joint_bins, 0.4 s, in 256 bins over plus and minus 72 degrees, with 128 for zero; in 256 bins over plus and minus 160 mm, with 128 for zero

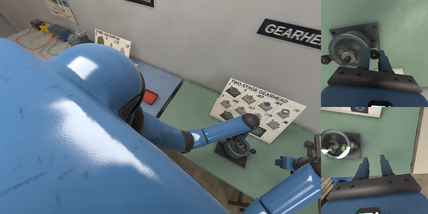R joints 0 18 108 0 -104 146, 586 -216 214, 36 0 -93, 53 -83 20, 34. L joints -23 27 77 0 -104 26, 552 13 111, 0 0 -100, -5 100 0, 26. Torso joints 819. Base. Head 52 57. Camera 73 55 852, 34 43 -84, 79 -61 0

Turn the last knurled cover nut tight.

128 128 128 128 128 128 92 128 128 128 128 128 45 0 128 128 128 128 128 128
